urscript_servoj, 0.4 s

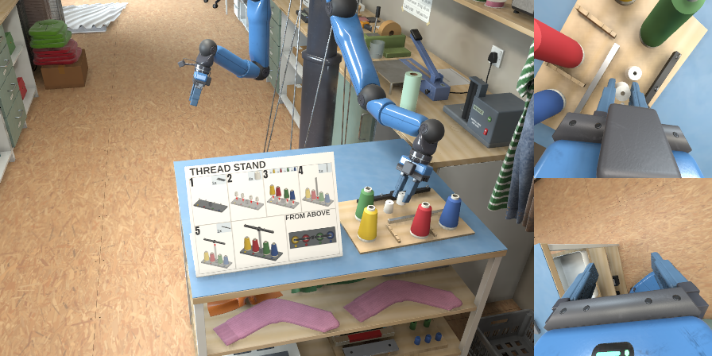R joints 6 -9 135 1 -102 -146, 430 -245 953, 41 -2 -91, -58 -78 -24, 94. L joints 67 39 62 24 -93 -72, 402 732 922, 42 -6 -91, -14 -99 0, 28. Torso joints 698. Base. Camera 1669 1296 1836, -62 -56 -54, -68 74 2
servoj([0.0998, -0.1518, 2.3561, 0.0218, -1.7816, -2.5512]) # right
rq_move(0) # right
servoj([1.1634, 0.6796, 1.0751, 0.4207, -1.6224, -1.2515]) # left
rq_move(180) # left
set_torso([0.698])
set_base([0.000, 0.000, 0.0000])

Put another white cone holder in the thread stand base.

servoj([0.0988, -0.1515, 2.3559, 0.0208, -1.7817, -2.5507]) # right
servoj([1.0600, 0.6351, 1.3559, 0.4178, -1.8019, -1.0635]) # left
rq_move(255) # left
set_base([0.000, 0.000, -0.0005])
